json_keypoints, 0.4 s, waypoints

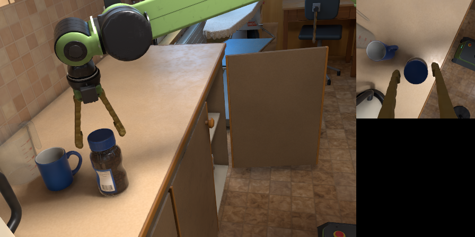R 916 448 1082, 11 -15 -98, -82 -57 0, 88. Camera 494 1073 1517, 28 -82 -50, -96 -26 -12
{"arm": {"points": [903.7, 465.9, 1200.0, 960.9, 479.0, 1082.1, 871.9, 417.0, 1081.9]}}

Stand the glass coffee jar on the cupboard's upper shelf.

{"arm": {"points": [850.7, 482.9, 1170.6, 944.5, 498.0, 1079.4, 896.6, 400.7, 1078.5]}}
